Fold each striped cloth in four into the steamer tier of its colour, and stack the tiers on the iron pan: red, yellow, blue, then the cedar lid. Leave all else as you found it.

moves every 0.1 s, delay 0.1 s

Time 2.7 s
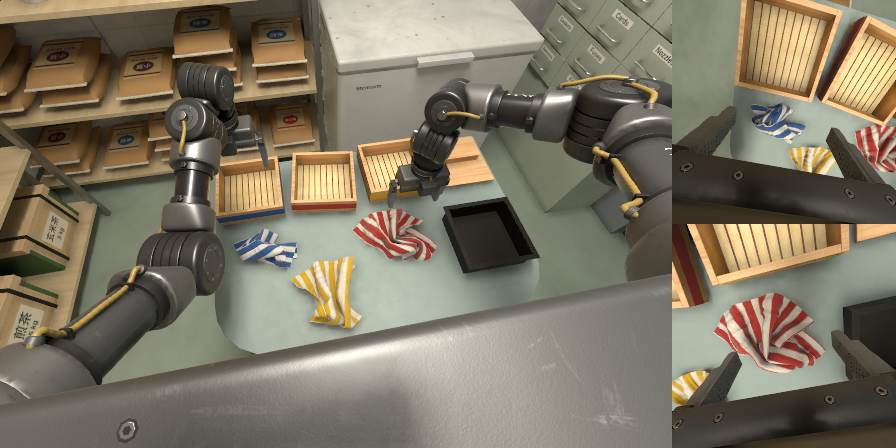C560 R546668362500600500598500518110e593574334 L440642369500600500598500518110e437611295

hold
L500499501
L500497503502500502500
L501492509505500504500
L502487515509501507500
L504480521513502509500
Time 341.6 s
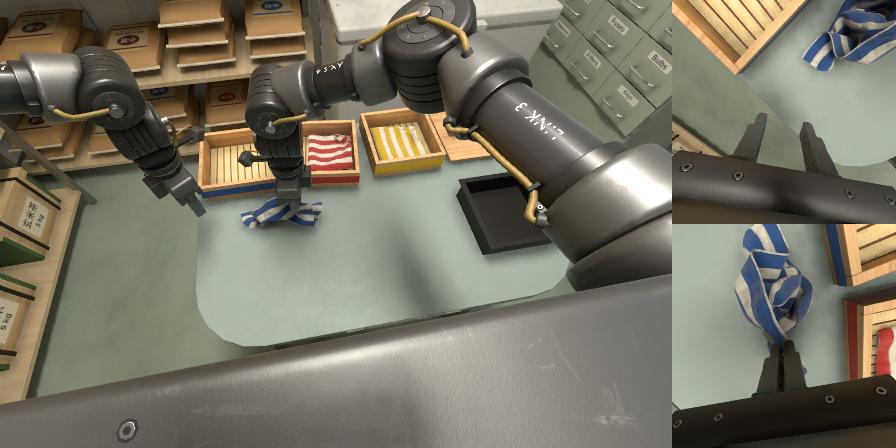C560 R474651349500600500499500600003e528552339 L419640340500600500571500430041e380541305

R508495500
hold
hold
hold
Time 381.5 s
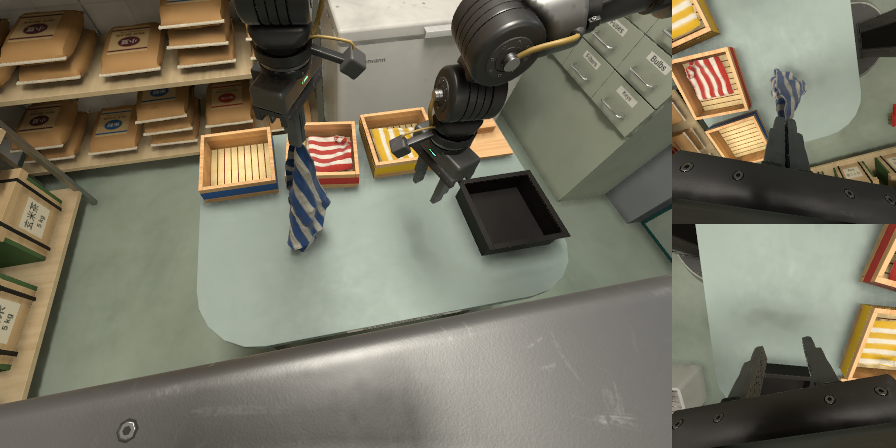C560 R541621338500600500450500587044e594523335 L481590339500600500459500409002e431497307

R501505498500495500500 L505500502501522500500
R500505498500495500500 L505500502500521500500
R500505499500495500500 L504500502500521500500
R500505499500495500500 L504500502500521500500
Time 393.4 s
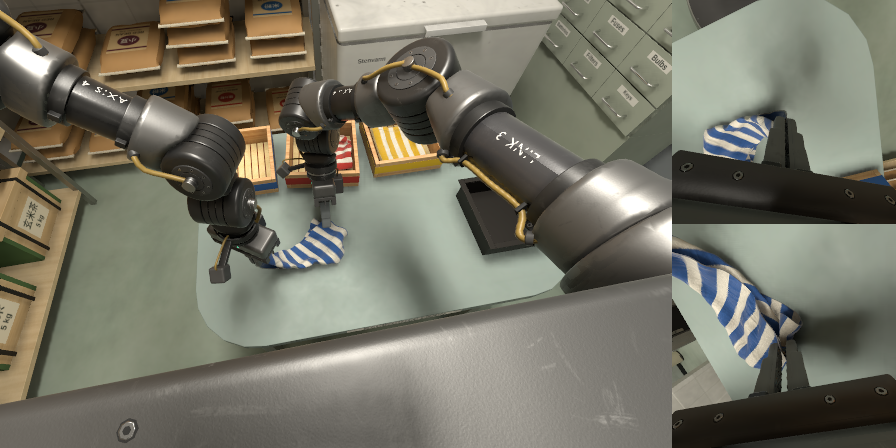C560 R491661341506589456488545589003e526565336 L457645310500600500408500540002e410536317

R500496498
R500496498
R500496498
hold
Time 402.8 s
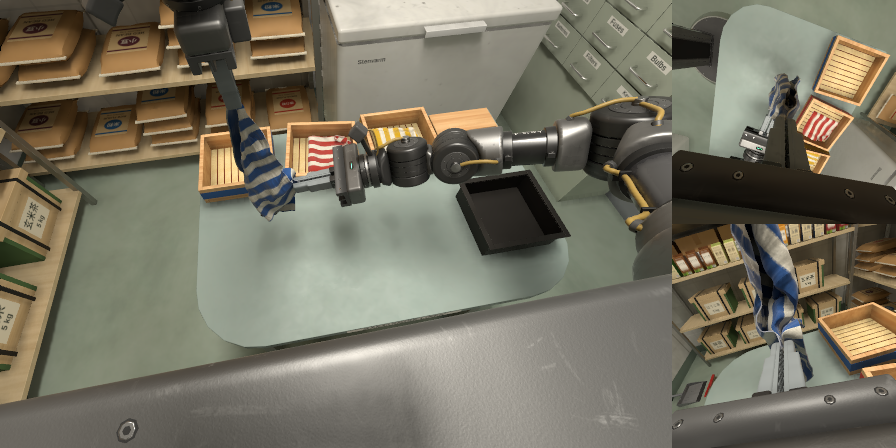C560 R475620340403521493493501600003e600580329 L461570338500600500476500597002e416483295

L502496499
R498500499500499502500
hold
R500500500
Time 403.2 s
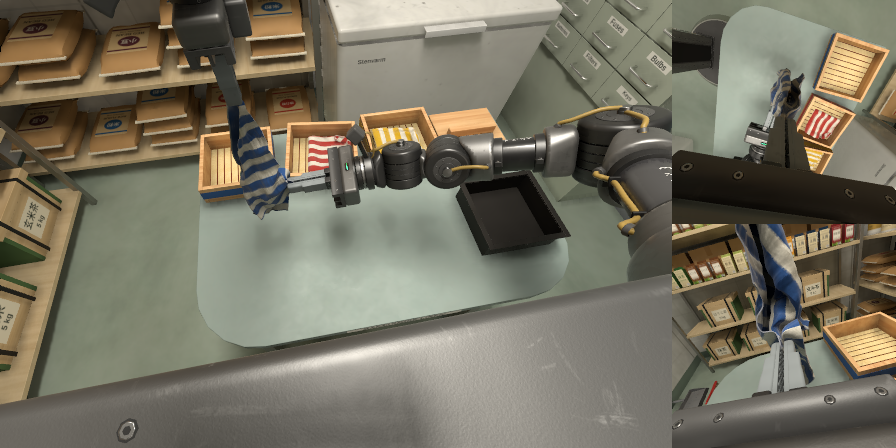C560 R473619339402517491490500600003e598582329 L462569338500600500478500598002e416482294

hold
L499500500500501500500
hold
hold
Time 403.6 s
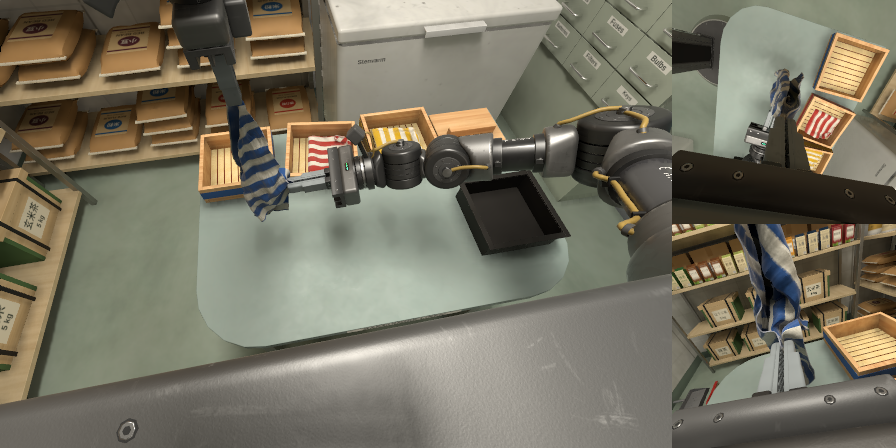C560 R473619339402517491490500600003e598582329 L462569338500600500479500598002e416482294

hold
hold
R500500500500500500509
hold
hold
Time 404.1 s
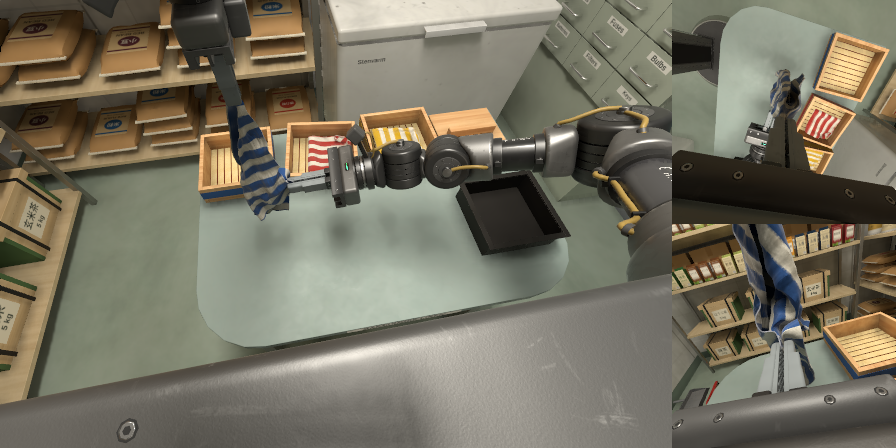C560 R473619339402517491490500600010e598582329 L462569338500600500479500598002e416482294

hold
R500499499500500500510
hold
R500500500500500500508
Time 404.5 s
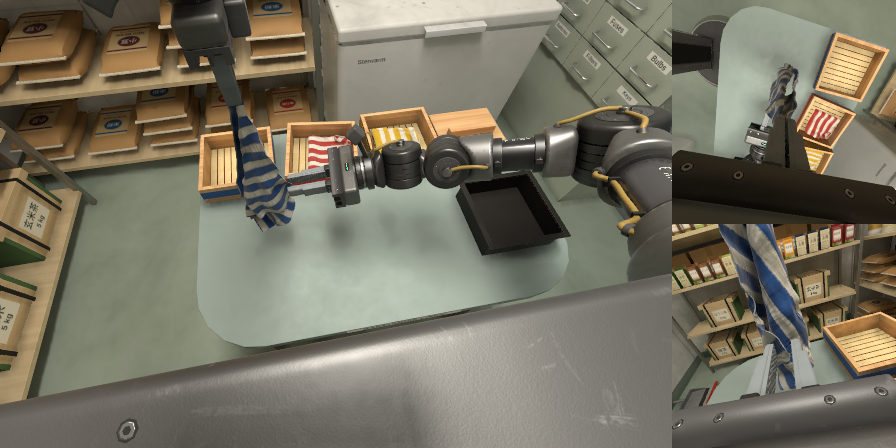C560 R473619339402517491490500600022e598582329 L462569338500600500479500598002e416482294

hold
hold
hold
hold
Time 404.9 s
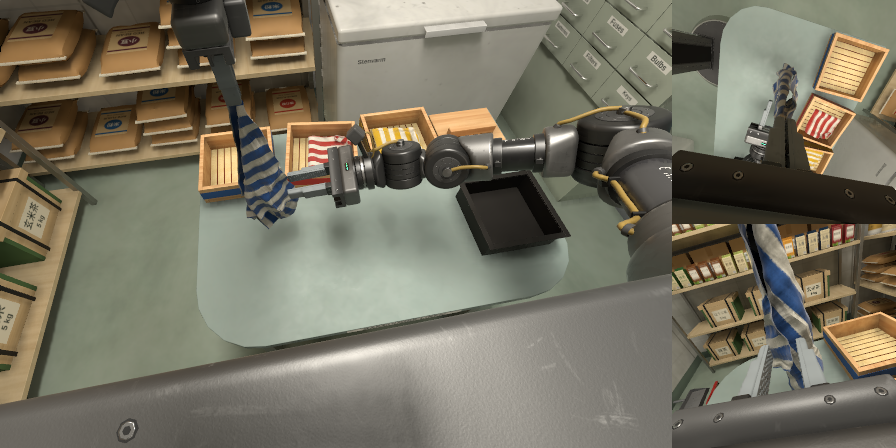C560 R473619339402517491490500600030e598582329 L462569338500600500479500598002e416482294

hold
hold
hold
hold
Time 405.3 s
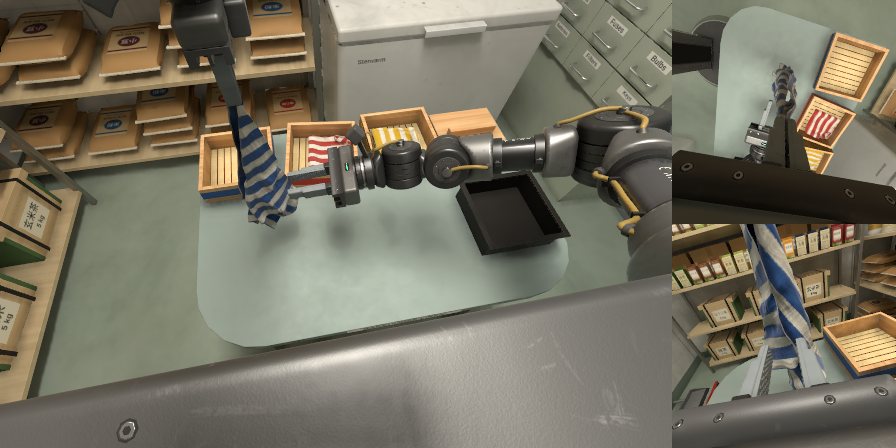C560 R473619339402517491490500600030e598582329 L462569338500600500479500598002e416482294

hold
hold
hold
hold
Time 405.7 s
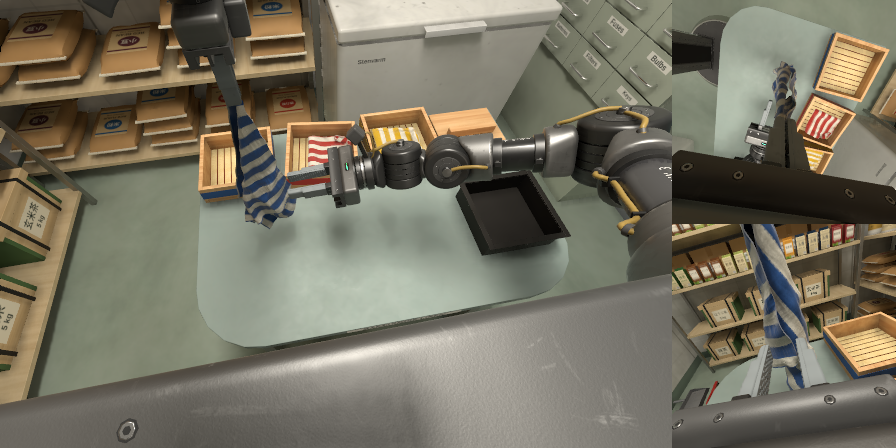C560 R473619339402517491490500600030e598582329 L462569338500600500479500598002e416482294

hold
hold
hold
hold
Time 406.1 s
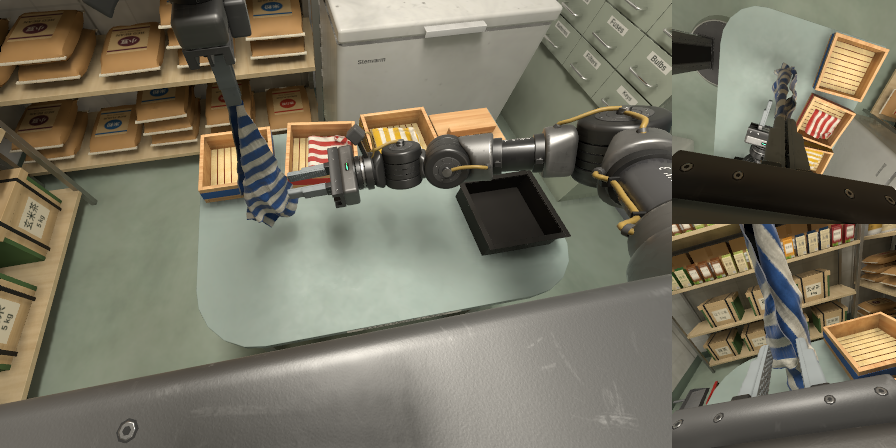C560 R473619339402517491490500600030e598582329 L462569338500600500479500598002e416482294

hold
hold
hold
hold
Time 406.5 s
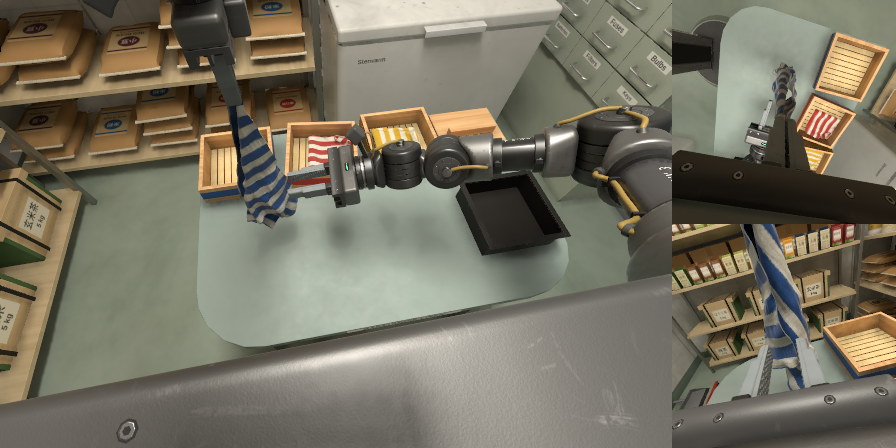C560 R473619339402517491490500600030e598582329 L462569338500600500479500598002e416482294

R502501500 L500500500500497500500
R505502499500500500497 L500500500500494500500
R509504499500500501500 L500500500500489500500
R511504499500500501495 L501499500500484500500e501500500
R512505500500500501500 L500499500500478500500
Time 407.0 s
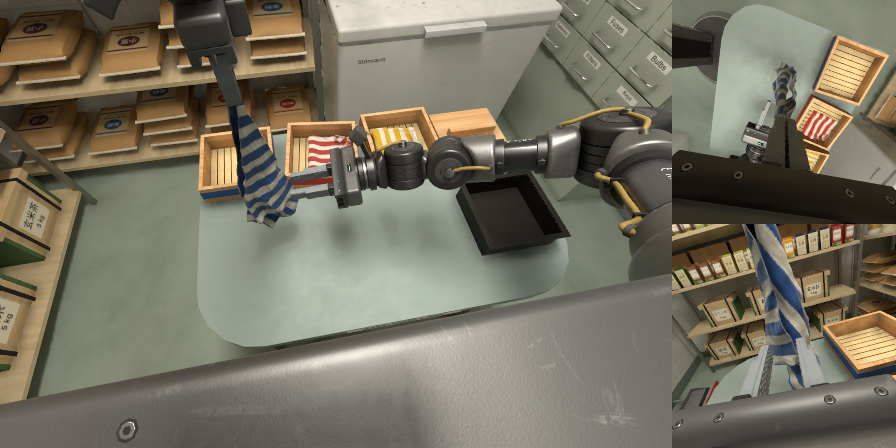C560 R476620339402517491490500600025e600582327 L462569338500600500469500595002e416483295

R512505499500500501500 L500500499500473500500
R511506499 L500500499500468500500
R510505500500499501497 L500500500500464500500
R508503500 L500500501500461500500
